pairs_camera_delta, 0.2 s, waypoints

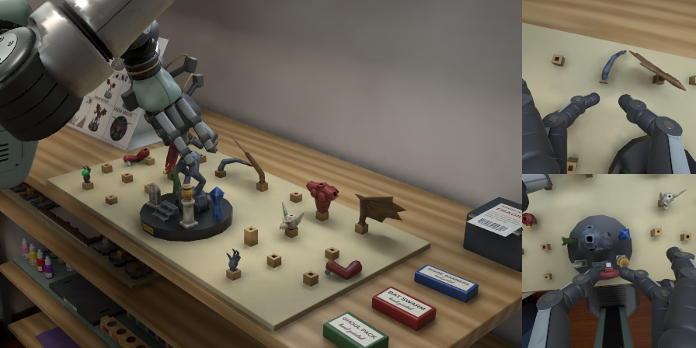R -159 -61 1287, 26 78 57, 65 29 -70, 23, tips 0 -21 144, 23 78 145, 0 20 146, -23 77 146. L -123 -63 1534, 42 59 68, 74 21 -64, 24, tips 0 22 145, 23 -100 132, 0 -20 146, -23 -99 132. Base. Camera 638, 0 -92 -39

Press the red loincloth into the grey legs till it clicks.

R: position x=-15 y=+7 z=+22 rotation rx=+4.4 ry=+1.8 rz=-4.4 grip=-15 thumb thumb_x=+0 thumb_y=+14 thumb_z=-5 index index_x=+0 index_y=+0 index_z=+0 middle middle_x=+0 middle_y=-21 middle_z=-8 ring ring_x=+0 ring_y=+0 ring_z=+0 | L: position x=+8 y=+16 z=+31 rotation rx=+4.0 ry=+4.4 rz=+0.5 grip=+2 thumb thumb_x=+0 thumb_y=+1 thumb_z=+0 index index_x=+0 index_y=-2 index_z=-2 middle middle_x=+0 middle_y=-1 middle_z=+0 ring ring_x=+0 ring_y=-3 ring_z=-3 | base forward=+0 left=+0 turn_left=+0.0
